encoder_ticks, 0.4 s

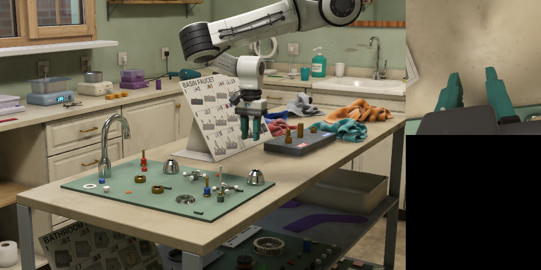R joints -20 77 113 114 -68 -75 5, 595 -215 101, 0 -1 -100, -97 25 0, 31. Torso joints 582. Base. Camera 234 1588 529, 27 -94 -23, -96 -28 0
1818,2920,3336,3346,1276,1198,2104,31,582,0,0,2048

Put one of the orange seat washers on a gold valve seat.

1653,2956,3402,3352,1278,1265,2207,31,583,0,0,2048
